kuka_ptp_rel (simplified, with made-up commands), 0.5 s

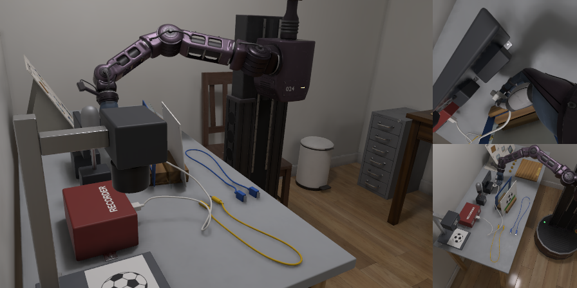R joints 62 121 -109 61 -13 55 -95, 129 -697 106, 95 -1 -32, -32 -6 -94, 9, tips 14 28 106, 18 50 106, 3 48 106, -10 46 102, -23 43 92. Torso joints 594. Base. Camera 1105 -910 445, -81 47 -35, 49 87 4

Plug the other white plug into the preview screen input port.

PTP_REL {A1 10.71, A2 12.22, A3 -9.74, A4 16.16, A5 4.23, A6 -16.92, A7 -3.80}
GRIP(0.0)
